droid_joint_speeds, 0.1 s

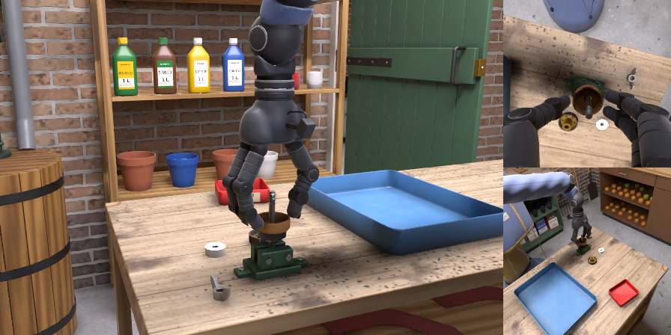R joints 125 20 -114 111 -68 27 103, 678 -2 102, 0 0 -100, 23 97 0, 58, tips 0 -41 177, 15 39 178, -15 39 178. Torso joints 455. Camera 177 543 352, 69 -68 -24, -70 -71 0

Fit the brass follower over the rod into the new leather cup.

[0.20, 0.01, 0.05, -0.07, -0.09, 0.24, -0.08, 0.63, 0.000, 0.021, 0.000, 0.000, -0.022, 0.000, 0.000, -0.017, 0.000, -0.002]
